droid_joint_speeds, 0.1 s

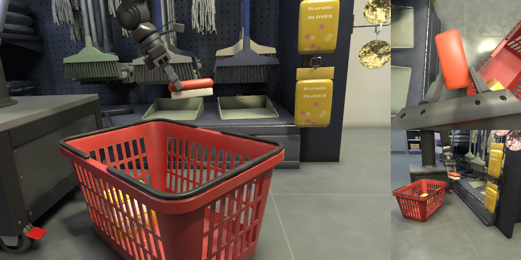R joints -1 96 12 93 10 -38 -28, 549 115 330, 48 7 -87, 25 -97 5, 61. Camera 689 -686 406, -11 96 -25, 99 10 -4

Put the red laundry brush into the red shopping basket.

[0.52, -0.19, -0.23, 0.35, -0.86, 0.19, -0.01, 0.53]
